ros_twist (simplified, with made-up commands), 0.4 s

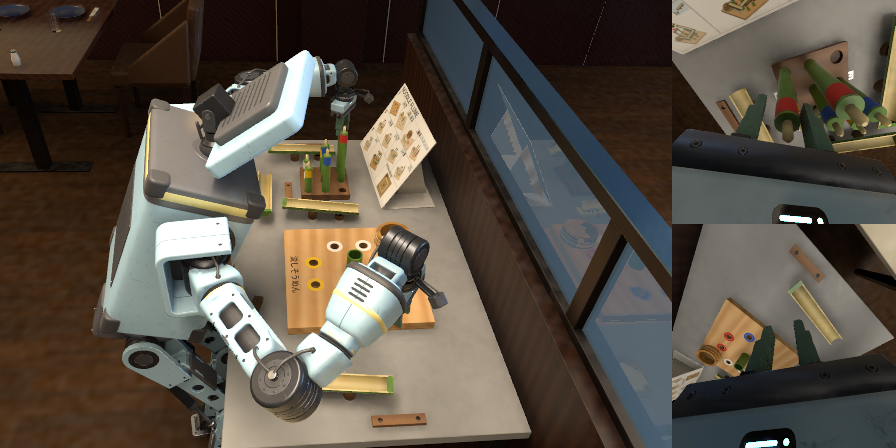R 431 -396 320, 14 11 -98, -68 -71 -18, 26. L 539 548 196, 0 -1 -100, -61 -79 1, 44. Base. Camera 86 -1098 1193, 20 74 -64, 97 -22 5

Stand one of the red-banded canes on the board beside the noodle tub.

right_twist: {linear: {x: 0.000, y: 0.000, z: 0.000}, angular: {x: 0.00, y: 0.00, z: 0.00}}
right_gripper: {position: 0.026}
left_twist: {linear: {x: 0.000, y: 0.000, z: 0.001}, angular: {x: 0.00, y: 0.00, z: 0.00}}
left_gripper: {position: 0.006}
cmd_vel: {linear: {x: 0.000, y: 0.000}, angular: {z: 0.000}}
